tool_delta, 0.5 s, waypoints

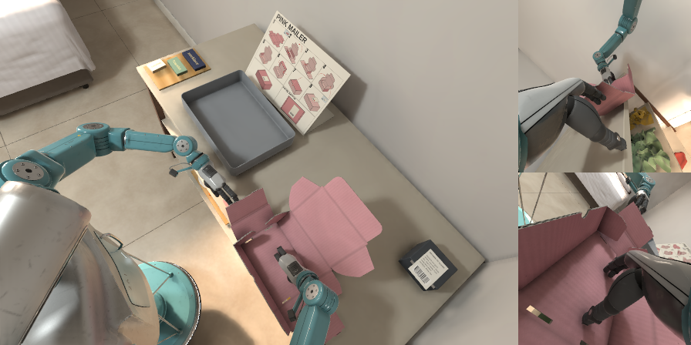R 177 951 132, 11 99 9, -54 -1 84, 89, tips 15 -6 124, 21 99 125, 4 97 126. L -37 902 350, 40 85 -35, -63 53 57, 86, tips 15 3 125, 21 -98 126, 4 -98 126. Base. Camera 1767, 8 89 45, 100 -9 0

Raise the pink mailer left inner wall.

R502499511501501500485t501507501i500496501 L478430493478509517487t500495499i500508499m500510499 B500500500
